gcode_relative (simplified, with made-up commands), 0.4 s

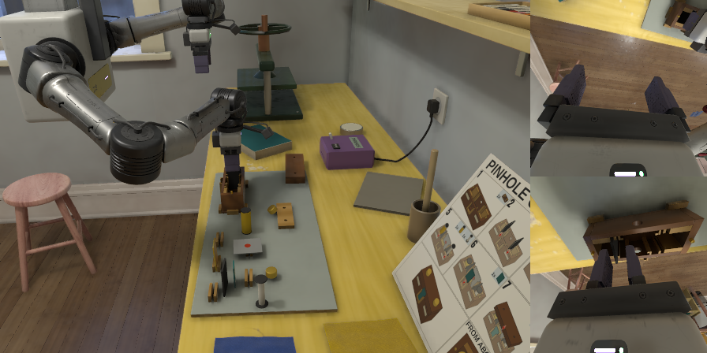R 467 -220 96, 0 0 -100, -1 -100 0, 24. L 395 -9 322, 0 0 -100, 0 -100 0, 94. Base. Camera 507 -1302 607, 4 89 -46, 100 -6 -3

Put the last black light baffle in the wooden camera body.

T1 G91 G1 X-1.6 Y-69.2 Z9.7 A0.1 B-0.1 C14.3 S24.0
